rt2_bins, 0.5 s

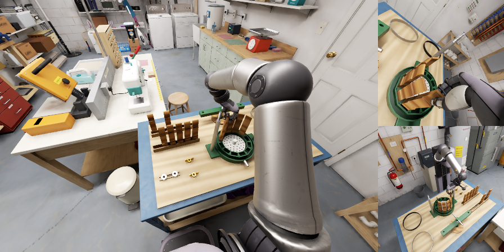R 503 -320 1076, 0 5 -100, -53 -84 -4, 6, tips 13 30 105, 18 48 103, 4 49 106, -8 34 56. Base. Head -16 47. Camera 128 -24 1500, 65 -18 -73, -27 -96 0

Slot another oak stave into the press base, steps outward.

0 128 128 112 128 128 128 255 128 128 128 128 128 128 128 128 128 128 128 128 128 128 128 128 128
